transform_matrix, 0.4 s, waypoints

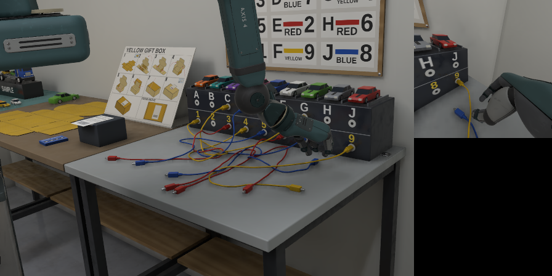R 643 -93 51, 44 37 -82, 64 -77 0, 12, tips 15 28 124, 15 66 125, 7 44 74. Base. Camera -28 -909 407, 41 87 -28, 89 -44 -7
matrix: 0.624 0.644 0.443 0.643 0.527 -0.765 0.370 -0.093 0.577 0.002 -0.817 0.051; gripper: 0.012; thumb: 0.015 0.028 0.124; index: 0.015 0.066 0.125; middle: 0.007 0.044 0.074
base: 0.000 0.000 0.000

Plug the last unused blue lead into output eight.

matrix: 0.591 0.691 0.417 0.667 0.565 -0.723 0.397 -0.057 0.576 0.001 -0.818 0.029; thumb: 0.015 0.027 0.125; index: 0.014 0.066 0.126
